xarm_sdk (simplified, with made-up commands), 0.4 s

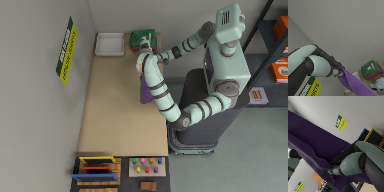R 414 45 1115, -64 72 26, 75 66 0, 0, tips 12 33 106, 19 41 105, 4 40 106. L 440 80 1414, -6 -49 -87, -21 86 -47, 0, tips 13 -36 105, 20 -42 105, 6 -39 106. Base. Camera 451 760 2129, 1 -52 -86, -100 1 -1
right.set_servo_cartesian([413.8, 45.1, 1115.0, 0.3, -75.1, -48.6])
right.set_gripper_position(0)
right.move_thumb(12.0, 32.8, 105.8)
right.move_index(18.9, 41.0, 105.2)
right.move_middle(3.6, 39.9, 106.4)
left.set_servo_cartesian([439.7, 80.1, 1413.8, -151.6, -8.9, -171.3])
left.set_gripper_position(0)
left.move_thumb(13.1, -36.4, 105.5)
left.move_index(20.0, -41.6, 105.4)
left.move_middle(6.2, -39.2, 105.6)
base.move(0.0, 0.0, 0.0)

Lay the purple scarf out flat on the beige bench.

right.set_servo_cartesian([413.3, 42.2, 1116.3, -1.6, -76.0, -47.8])
right.move_thumb(14.9, 58.4, 95.4)
right.move_index(15.4, 25.7, 97.9)
right.move_middle(4.1, 30.9, 101.4)
left.set_servo_cartesian([439.7, 80.2, 1413.8, -151.7, -8.9, -171.3])
left.move_thumb(14.6, -60.7, 94.6)
left.move_index(15.1, -25.5, 97.9)
left.move_middle(3.9, -31.4, 101.0)
base.move(0.0, 0.2, 0.0)
